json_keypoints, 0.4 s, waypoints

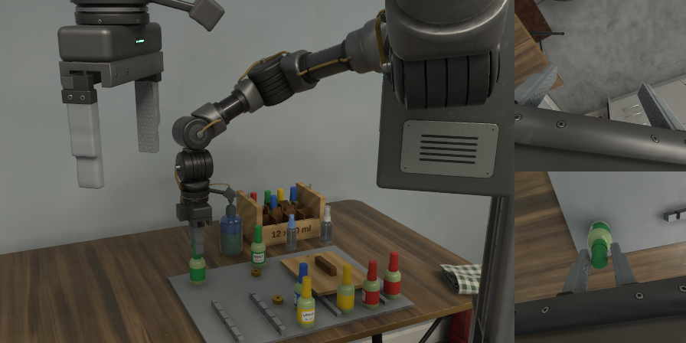R 559 -283 860, 0 0 -100, -60 80 0, 29. L 368 445 1300, 0 0 -100, 0 100 0, 110. Base. Camera 127 914 1441, 22 -93 -29, -97 -23 0
{"right": {"points": [558.7, -283.6, 979.7, 573.5, -302.8, 859.7, 544.2, -264.0, 859.8]}, "left": {"points": [367.7, 445.2, 1419.9, 367.7, 510.2, 1299.9, 367.7, 380.2, 1299.9]}, "base": [0.0, 0.0, 0.000]}

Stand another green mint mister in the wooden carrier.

{"right": {"points": [559.0, -283.3, 982.0, 569.6, -296.9, 862.0, 548.7, -269.3, 862.0]}, "left": {"points": [367.9, 445.2, 1419.9, 367.9, 510.2, 1299.8, 367.9, 380.2, 1299.9]}, "base": [0.1, 0.0, 0.000]}
